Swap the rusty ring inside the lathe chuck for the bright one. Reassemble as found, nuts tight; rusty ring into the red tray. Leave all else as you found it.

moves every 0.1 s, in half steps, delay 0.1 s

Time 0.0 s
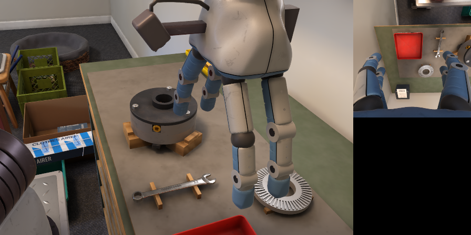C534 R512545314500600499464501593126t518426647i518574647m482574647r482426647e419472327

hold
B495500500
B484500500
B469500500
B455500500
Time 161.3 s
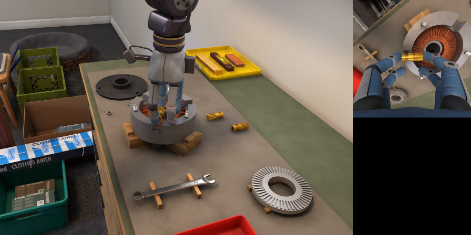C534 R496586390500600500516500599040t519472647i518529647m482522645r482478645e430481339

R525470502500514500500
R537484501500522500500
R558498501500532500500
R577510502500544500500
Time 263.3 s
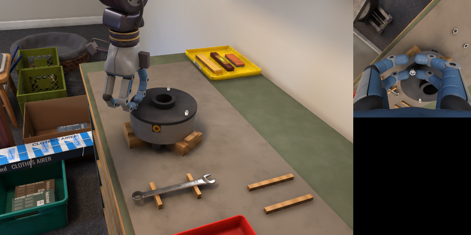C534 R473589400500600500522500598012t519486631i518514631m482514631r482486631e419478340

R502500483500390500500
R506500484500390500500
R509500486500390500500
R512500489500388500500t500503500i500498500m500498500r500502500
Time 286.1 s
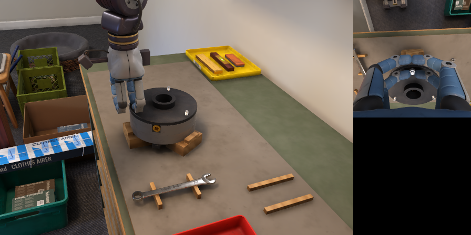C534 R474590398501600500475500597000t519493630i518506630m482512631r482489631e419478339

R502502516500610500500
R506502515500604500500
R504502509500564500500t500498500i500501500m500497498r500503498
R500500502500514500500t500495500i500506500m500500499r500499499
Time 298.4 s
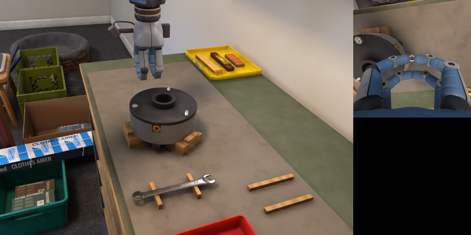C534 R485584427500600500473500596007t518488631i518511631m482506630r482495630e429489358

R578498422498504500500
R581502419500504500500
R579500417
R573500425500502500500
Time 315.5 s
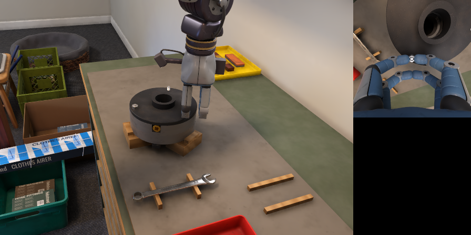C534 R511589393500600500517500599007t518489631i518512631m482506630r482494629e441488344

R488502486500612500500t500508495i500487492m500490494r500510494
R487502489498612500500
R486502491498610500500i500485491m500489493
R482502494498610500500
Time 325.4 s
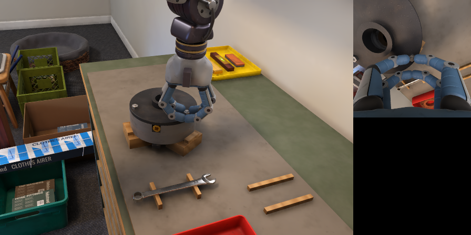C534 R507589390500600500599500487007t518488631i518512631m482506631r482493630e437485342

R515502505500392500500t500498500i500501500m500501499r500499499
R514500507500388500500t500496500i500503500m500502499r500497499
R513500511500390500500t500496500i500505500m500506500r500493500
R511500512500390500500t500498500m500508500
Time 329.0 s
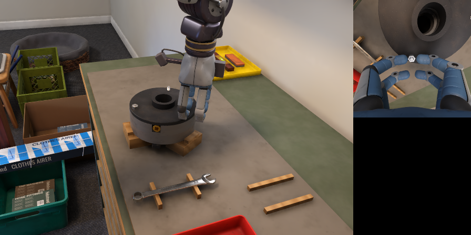C534 R511590394500600500512500599015t518485631i518516631m482513630r482487630e441488345

R498500511500436500500t500500499i500495500m500495500r500505500
R501502506500478500500t500499500i500495500m500495500r500505500
R500502502502496500500t500501499i500498499m500498499r500502499
Rt500505498i500496497m500496497r500504497
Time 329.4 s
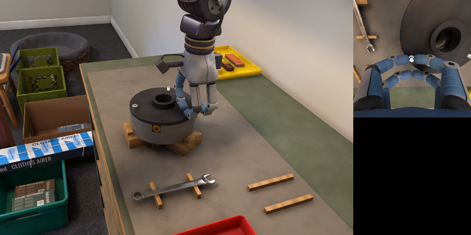C534 R511590396500600500463501593008t518487631i518511631m482507631r482492631e441489346

R500502498500500500500m500496496
Rt500506498i500494497m500495497r500505497
Ri500493496m500495497r500505497
Rt500506497i500492496m500494497r500506497
R500502500500508500500i500491495m500493496r500507496
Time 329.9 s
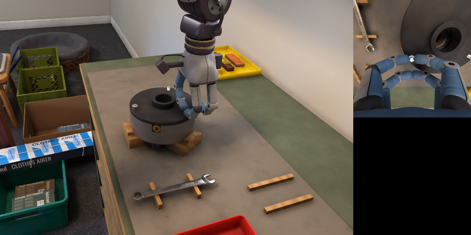C534 R511590396500600500462500593007t518488631i518512631m482506630r482494630e441489346

R501502494500548500500t500507496i500490494
R501502487500590500500i500489494m500492495r500508495
R500502484500608500500
R496502482500612500500t500508495i500487492m500490494r500510494
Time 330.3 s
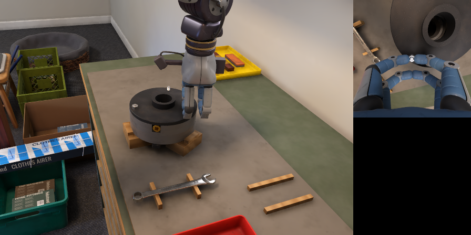C534 R512590394500600500506500600007t518488631i518512631m482506630r482494629e441488345

R492500485500612500500
R488500486500612500500
R487500489498612500500
R486500491498612500500
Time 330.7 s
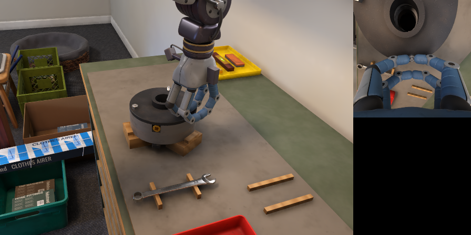C534 R510590391500600500578500562007t518489631i518512631m482506630r482494629e440487343

R482502494500612500500
R483502498500604500500t500507496i500489494m500492495r500508495
R489500498500564500500t500502499i500496498m500497498r500503498
R496500499500514500500t500499500i500500501m500501500r500499500
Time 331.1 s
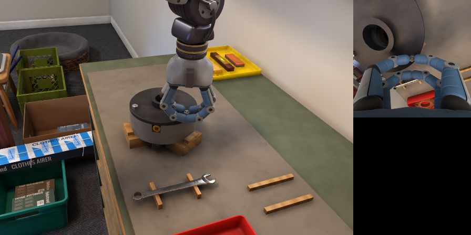C534 R507590390500600500599500489007t518489631i518512631m482506630r482494629e438485342

R504502499500456500500i500501500
R513502501500412500500t500498500i500501500m500501500r500499500
R515502505500392500500t500498500i500501500m500501500r500499500
R514500507500388500500t500496500i500503500m500503500r500497500
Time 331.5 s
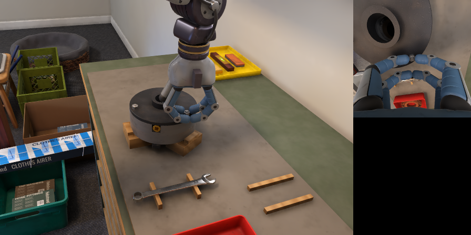C534 R508590390500600500596500529010t518487631i518513631m482507630r482492630e438486342

R513500511500388500500i500505500m500504500r500496500
R512500514500390500500i500504500m500505500r500495500
R510500514500390500500i500501499m500506500r500495500
R506500515500388500500t500504500i500497500m500499501r500501501
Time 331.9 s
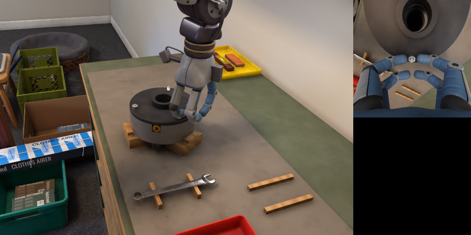C534 R511590392500600500542500591018t518484631i518518631m482511630r482488630e441487344

R500500516502388500500t500507500i500494500m500496501r500504501
R498500517502398500500i500495500
R498500511500436500500t500500499i500494500m500495500r500505500
R501502504500476500500t500499500i500494500m500495500r500505500
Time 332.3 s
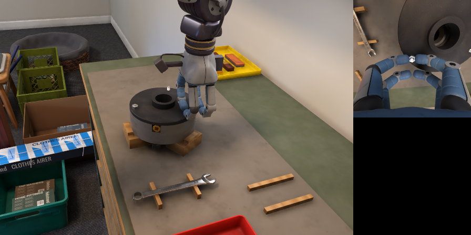C534 R511590396500600500467500594009t518488631i518513631m482509631r482491631e441488345

Ri500494500r500505500
R500500500500500500500t500502499i500497498m500498498r500502498
Rt500504497i500495496m500495496r500504496
R501502498500508500500t500505497
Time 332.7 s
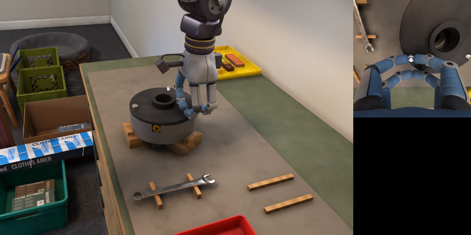C534 R511590396500600500462500593007t518487631i518510632m482507631r482493631e441489346

R502502491500548500500t500506497i500493496m500493497r500506497
R503500485500590500500i500491496m500493497r500507497
R500500484498608500500t500506497i500490495m500493496
R496502482498610500500t500507496i500489494m500492495r500508495
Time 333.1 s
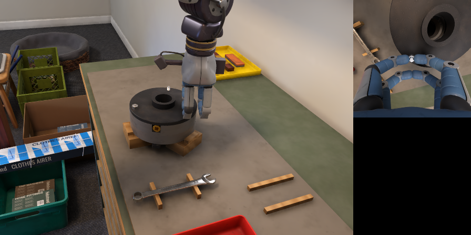C534 R511590394500600500507500600007t518488631i518511631m482505630r482494630e441488345

R492502483500610500500
R488502486500612500500t500508496i500487493m500490494r500510494
R487502489498612500500
R484502492498610500500t500508495i500486492m500489493r500511493
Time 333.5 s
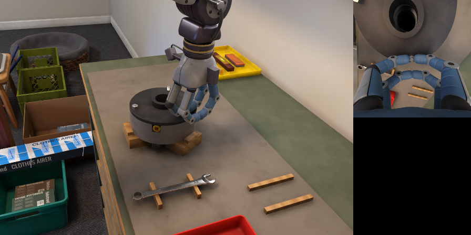C534 R510590391500600500579500561007t518488631i518511631m482505630r482494630e440487343

R482502494498610500500t500509495i500485491m500488493r500512493
R483502496500602500500t500507496i500488494m500491495r500509495
R487502499500564500500t500502499i500496498m500497498r500503498
R496502499498514500500t500499500i500500501m500501500r500499500
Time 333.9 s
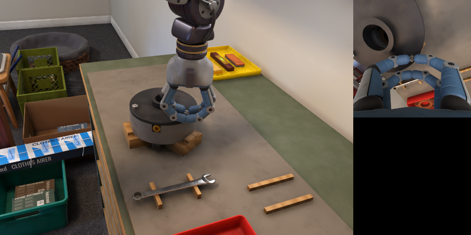C534 R507590390501600501599499489007t518489631i518512632m482505630r482494630e438485342

R504502499498456500500i500501500
R511502502500412502500t500498500m500501500r500499500
R514502505500392502500t500498500i500501500m500501500r500499500
R514502509502388500500t500496500i500503500m500503500r500497500
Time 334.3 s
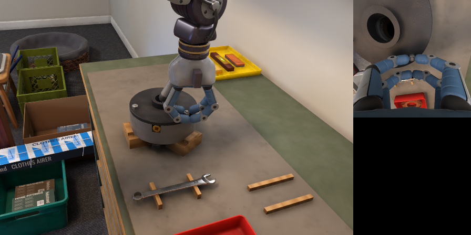C534 R508590390500600500596500529010t518487631i518513632m482507631r482492630e438486342

R513500511502388500500t500496500i500504500m500507500r500493500
R511500512500388500500t500498500i500503499m500507500
R510500514500388500500i500500499
R506500515502390500500t500504500i500497499m500497500r500502500
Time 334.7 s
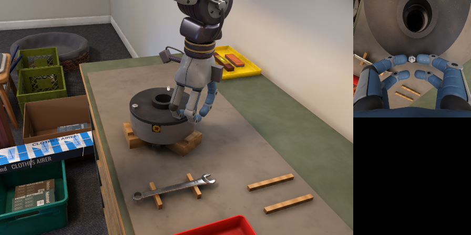C534 R511590392500600500542500591017t518483631i518517631m482513631r482486630e441487344

R500500516502390500500t500507500i500495500m500495500r500505500
R498500517500396498500i500495500
R498500511500436498500t500502500i500495500m500495500r500505500
R501502504500478500500t500499499i500495500m500495500r500505500
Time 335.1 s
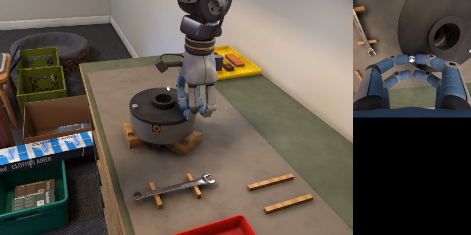C534 R511590396500600500467500594008t518488632i518512631m482509631r482490631e441489346

R500502502500496500500i500499500m500495500r500505500
Rt500502499i500497498m500498499r500502499
Rt500505498i500495497m500496497r500504497
Rm500496496
Rt500506497i500493496m500495496r500505496
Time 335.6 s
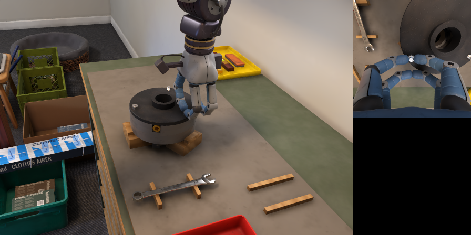C534 R511590396500600500463500593007t518487631i518511631m482506630r482493630e441489346

Ri500492496m500494497r500506497
R500502498500508500500t500506497i500491495m500494496r500506496
R502502491500546500500t500507496i500490494m500493496r500507496
R503500485500588500500
R500500484500608500500t500508496i500488493m500491495r500508495
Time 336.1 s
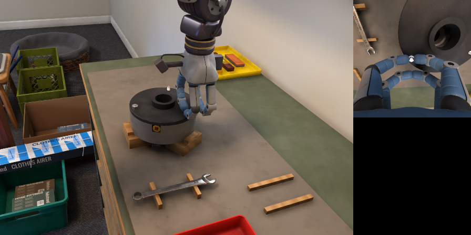C534 R511590395500600500477500597007t518488631i518511631m482506630r482494629e441489346

R496500482500612500500
R494500483500610500500t500509495i500486492m500490494r500510494
R490502486500610500500
R487502487500612500500
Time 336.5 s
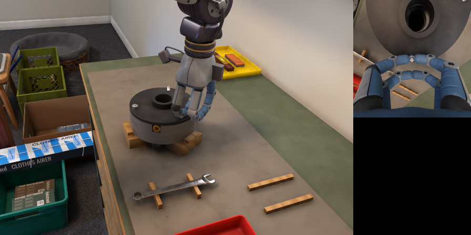C534 R511590392500600500555500583007t518488631i518511631m482505630r482494629e440487344

R485502489498612500500
R484502494499610502500
R483502496500602502500t500506496i500488493m500492495r500508495
R489502498500564500500t500502499i500496498m500497499r500503499
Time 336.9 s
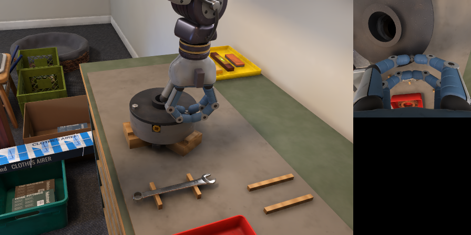C534 R508590390500600500599500514007t518488631i518512631m482505630r482494629e438486342

R495502497498516500500t500500499i500499500m500501500r500499500
R506502499498458500500t500499500i500500499
R513502501500412500500i500501500
R515500505502392500500t500498501m500501500r500499500
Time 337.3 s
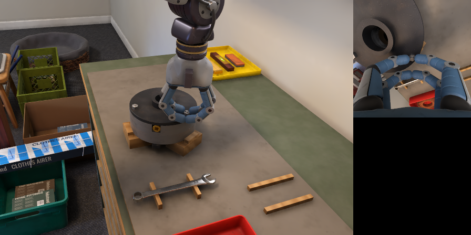C534 R507590390500600500600500500008t518488631i518512632m482507630r482493630e438485342

R514500507502388500500t500497500i500504500m500503500r500497500
R513500511500388500500t500496500i500505500m500507500r500494500
R512500514500390500500t500498499i500504499m500507500r500494500
R508500515500390500500i500501499
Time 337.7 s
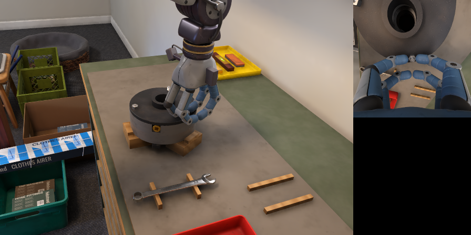C534 R510590391500600500568500573015t518485631i518516632m482509630r482490630e440487343

R506500515502390500500t500504500i500497499m500498501r500502501
R502500516502388500500t500507500i500495500m500496501r500504501
R498500517501396498500i500495500m500495500
R498500511500436498500t500505500i500495500m500495500r500505500
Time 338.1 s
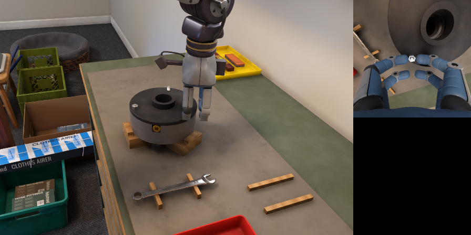C534 R512590394499600500491500600012t518487631i518515631m482512631r482488631e442488345

R499500504500478500500t500500499i500495500m500495500r500505500
R500502502500496500500i500499500m500495500r500505500
Rt500503497i500496497m500498498r500502498
R500502500500500500500t500507496i500492495m500494495r500506495
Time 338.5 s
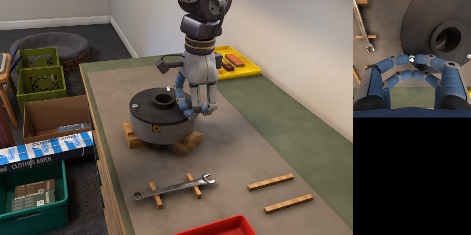C534 R511590396500600500462500593009t518487631i518512632m482507631r482493631e441489346

R500500498500506500500t500510495i500488492m500490492r500510492
R501500494500544500500i500487492
R501500487500584500500
R501500485500600500500
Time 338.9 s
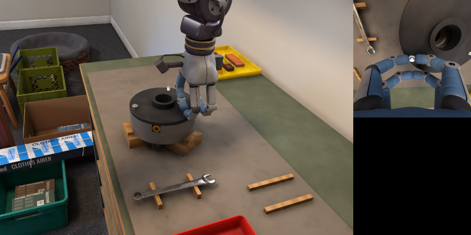C534 R511590395500600500475500597009t518488631i518512631m482506629r482494629e441488345

R499502486500600500500
R495500487500600500500
R493500487500600500500
R491502488498600500500
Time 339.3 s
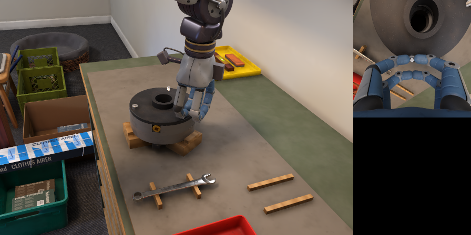C534 R511590392500600500548500588008t518489631i518512631m482506629r482494629e441487344

R491502488498594500500
R492502494500560500500
hold
hold
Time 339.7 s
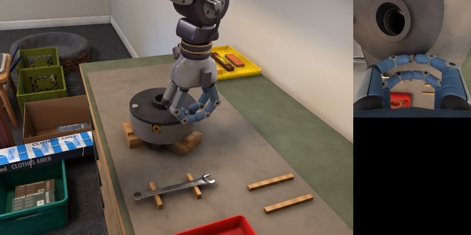C534 R509590390500600500590500543009t518489631i518513631m482506629r482494629e439486342

R500502500500500500500
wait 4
Rt500508495
Rt500504498i500493497m500496498r500504498
Rt500499500i500499500m500499500r500501500
Ri500501500m500501500r500499500
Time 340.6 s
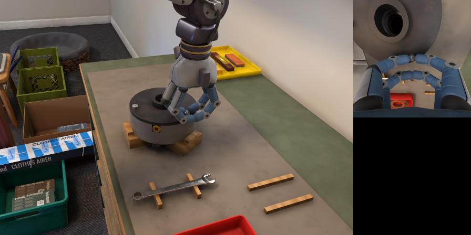C534 R509590390500600500591500541009t518489631i518513631m482506629r482494629e439486342

Rt500499500
Rt500498500i500502500m500501499r500499499
R500500500t500498500i500503500m500502499r500498499
Rt500495500i500506500m500506500r500494500
R500494500t500495500i500506500m500509501r500491501
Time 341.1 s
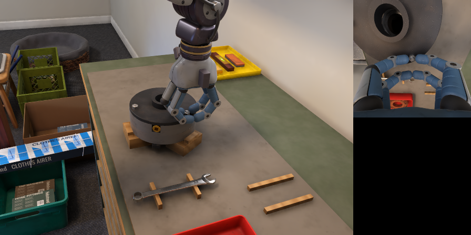C534 R509590390500600500591500541012t518487631i518515631m482508629r482492629e439486342

R499482502500498500500t500496499i500503499m500508501
R496472509i500500499m500506501r500494501
R491472521500498500500
R482478537500496500500i500499500
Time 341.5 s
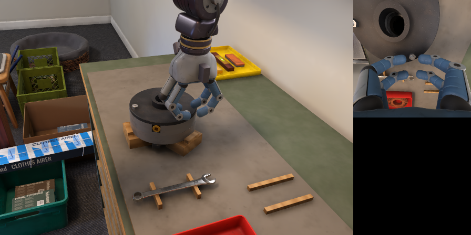C534 R509587391500600500591500542022t518482631i518519631m482516630r482484630e438485342

R472488562500494500500t500501500
R462498583500492500500t500501500
R453502604500492500500
R447500613500490502500
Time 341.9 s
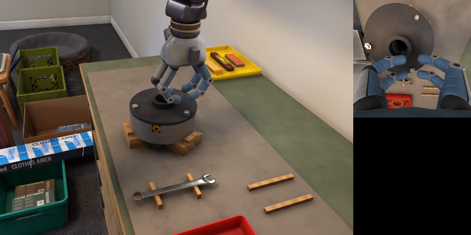C534 R503584404500600500589500546020t518482630i518518630m482518630r482482630e436486347

R446500618500490502500
R449504613500490500500
R452514602500490500500
R459526588502492500500
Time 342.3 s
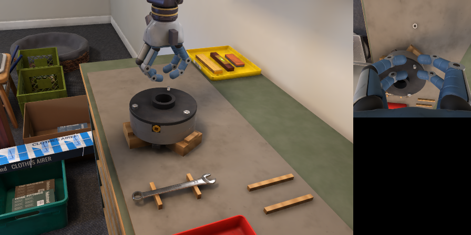C534 R491584429500600499585500552020t518482630i518518630m482518630r482482630e434492360

R467540570502494500500
R476556553500496502500
R484572537500496502500
R489576523
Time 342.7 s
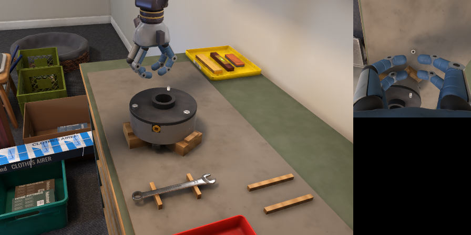C534 R484592445500600499583500556020t518482630i518518630m482518630r482482630e434499371

R493560512
R499540504
R500518500
R500504498
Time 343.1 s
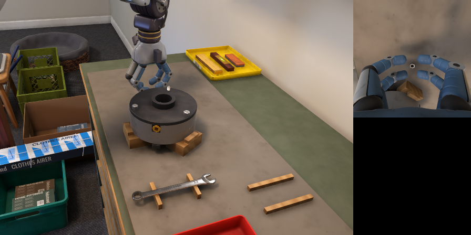C534 R482606448499600500582501557020t518482630i518518630m482518630r482482630e436504376

hold
R502500500
hold
hold
R500514500
